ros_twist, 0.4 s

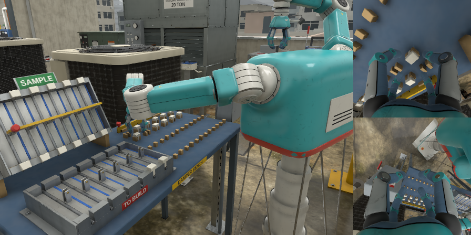R 270 -197 397, 1 0 -100, 0 100 0, 40, tips 0 -27 123, 26 0 123, 0 26 123, -26 0 123. L 529 403 59, 7 1 -100, -35 94 -1, 60, tips 0 36 123, 37 0 123, 0 -37 123, -37 0 123. Base. Camera -448 859 488, 77 -54 -34, -57 -82 -1

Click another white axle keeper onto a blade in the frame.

right_twist: {linear: {x: 0.000, y: 0.000, z: 0.000}, angular: {x: 0.00, y: 0.00, z: 0.00}}
right_gripper: {position: 0.040}
right_thumb: {thumb_x: 0.000, thumb_y: 0.000, thumb_z: 0.000}
right_index: {index_x: 0.000, index_y: 0.000, index_z: 0.000}
right_middle: {middle_x: 0.000, middle_y: 0.000, middle_z: 0.000}
right_ring: {ring_x: 0.000, ring_y: 0.000, ring_z: 0.000}
left_twist: {linear: {x: 0.000, y: 0.000, z: -0.003}, angular: {x: -0.05, y: 0.13, z: -0.01}}
left_gripper: {position: 0.060}
left_thumb: {thumb_x: 0.000, thumb_y: 0.000, thumb_z: 0.000}
left_index: {index_x: 0.000, index_y: 0.000, index_z: 0.000}
left_middle: {middle_x: 0.000, middle_y: 0.000, middle_z: 0.000}
left_ring: {ring_x: 0.000, ring_y: 0.000, ring_z: 0.000}
cmd_vel: {linear: {x: 0.000, y: 0.000}, angular: {z: 0.000}}
